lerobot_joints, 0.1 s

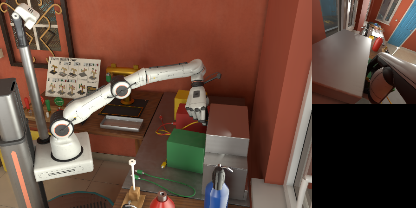R joints 1 55 33 -81 123 83, 789 -171 200, 24 -14 -96, -57 -82 -2, 1, tips 18 51 154, 25 83 157, 9 64 89, -14 61 80, -32 59 72. Torso joints 409. Base. Camera 178 -1450 1072, 23 85 -48, 96 -27 -2
{"j1.pos": 1.1, "j2.pos": 55.5, "j3.pos": 32.8, "j4.pos": -80.9, "j5.pos": 122.9, "j6.pos": 83.0, "grip.pos": 1, "thumb_x.pos": 18.5, "thumb_y.pos": 51.5, "thumb_z.pos": 153.7, "index_x.pos": 25.3, "index_y.pos": 83.3, "index_z.pos": 157.5, "middle_x.pos": 9.2, "middle_y.pos": 64.0, "middle_z.pos": 89.1, "ring_x.pos": -14.2, "ring_y.pos": 61.3, "ring_z.pos": 79.5, "little_x.pos": -31.7, "little_y.pos": 59.4, "little_z.pos": 72.3, "t1.pos": 409.5, "forward.pos": 0.0, "left.pos": 0.0, "turn_left.pos": 0.0}

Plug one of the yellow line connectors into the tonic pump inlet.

{"j1.pos": 1.2, "j2.pos": 57.3, "j3.pos": 29.6, "j4.pos": -82.0, "j5.pos": 124.8, "j6.pos": 80.8, "grip.pos": 0, "thumb_x.pos": 27.1, "thumb_y.pos": 77.6, "thumb_z.pos": 138.5, "index_x.pos": 31.6, "index_y.pos": 55.9, "index_z.pos": 139.0, "middle_x.pos": 9.2, "middle_y.pos": 64.1, "middle_z.pos": 89.0, "ring_x.pos": -14.4, "ring_y.pos": 61.1, "ring_z.pos": 79.5, "little_x.pos": -31.2, "little_y.pos": 59.4, "little_z.pos": 72.4, "t1.pos": 409.4, "forward.pos": -0.1, "left.pos": 0.0, "turn_left.pos": 0.0}
